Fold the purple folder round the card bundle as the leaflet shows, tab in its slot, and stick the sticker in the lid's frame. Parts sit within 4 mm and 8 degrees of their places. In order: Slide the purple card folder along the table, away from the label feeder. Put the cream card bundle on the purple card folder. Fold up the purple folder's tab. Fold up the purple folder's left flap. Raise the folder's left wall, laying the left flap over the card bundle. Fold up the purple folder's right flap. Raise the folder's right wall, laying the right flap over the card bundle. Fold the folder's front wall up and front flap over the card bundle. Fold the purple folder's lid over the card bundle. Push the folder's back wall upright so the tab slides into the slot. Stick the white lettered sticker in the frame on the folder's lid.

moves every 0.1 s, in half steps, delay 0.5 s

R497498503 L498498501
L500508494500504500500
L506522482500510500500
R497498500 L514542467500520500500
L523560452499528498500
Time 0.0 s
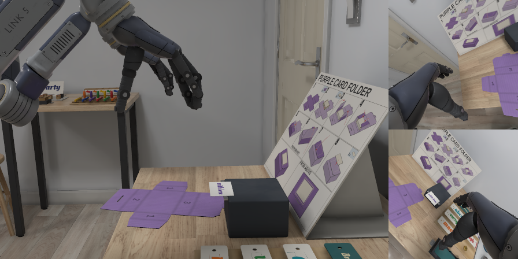C513 R483526412500600500596500530096t515488623i521606624m504606625r487607622l472604602e409529380 L468534505500600500405500470096t515512623i521394624m504394625r487393622l472396602e389537490

L526570444499532498500
L526572441499534498500
L528574443499534498500
L528574443499534498500e495516512
L526572441499534498500e498512510
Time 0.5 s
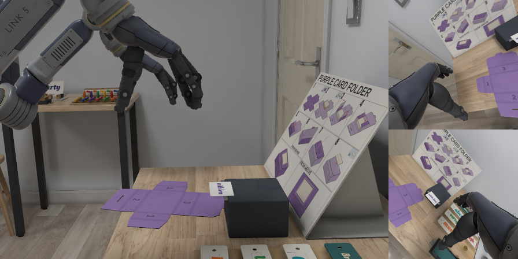C513 R483526411500600500596500530096t515488623i521606624m504606625r487607622l472604602e409529380 L472543498500600500401500484096t515512623i521394624m504394625r487393622l472396602e387541492

L526572441500534497500e505510512
L524570448500530497500e510508512
L521562456497522497500e509504511
L516556466497514497500
L512552474499506498500
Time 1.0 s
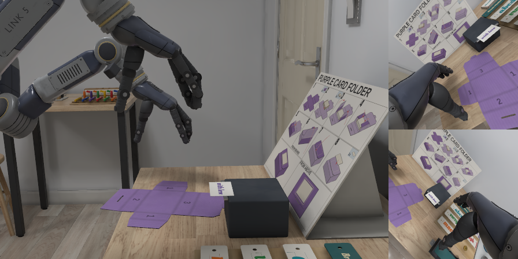C513 R483526411500600500596500530096t515488623i521606624m504606625r487607622l472604602e409528380 L479561483500600500401500513096t515512623i521394624m504394625r487393622l472396602e385546495

L509544482
L504532489
L500524494
L499520498
L498514501
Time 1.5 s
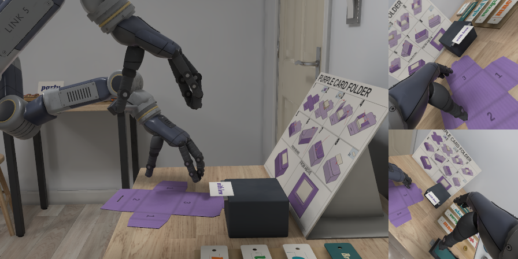C513 R483526411500600500596500530096t515488623i521606624m504606625r487607622l472604602e409528380 L485579471501600500406501533096t515512623i521394624m504394625r487393622l472396602e387547498

hold
hold
hold
hold
hold
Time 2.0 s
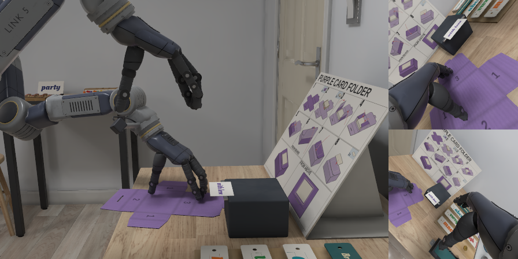C513 R483526411500600500596500530096t515488623i521606624m504606625r487607622l472604602e409529380 L486588468501600500406501533096t515512623i521394624m504394625r487393622l472396602e388549500

L496496501
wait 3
L497500503
L497502503
L498504501
L498504501
L498504501
L497506503
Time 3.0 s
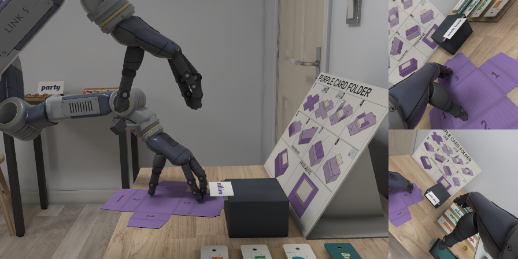C513 R483526411500600500596500530096t515488623i521606624m504606625r487607622l472604602e409528380 L486588468501600500406501533096t515512623i521394624m504394625r487393622l472396602e388549500

L499506511
L503504526501496502500
L509504539500494503500
L510506543500494503500
L510506543501494502500
